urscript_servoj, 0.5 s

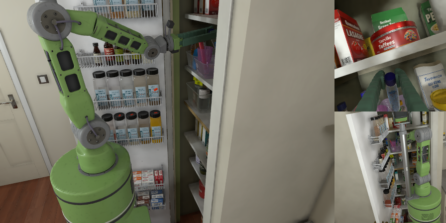R joints -23 -12 128 -153 36 -13, 676 167 737, 98 13 11, 15 -97 -18, 25. Torso joints 191. Camera 188 -795 889, 23 85 -47, 96 -27 -3
servoj([-0.4023, -0.2016, 2.2341, -2.6781, 0.6319, -0.2329])
rq_move(210)
set_torso([0.191])

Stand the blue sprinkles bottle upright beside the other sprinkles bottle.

servoj([-0.4350, -0.1041, 2.1626, -2.7693, 0.6609, -0.0011])
rq_move(255)
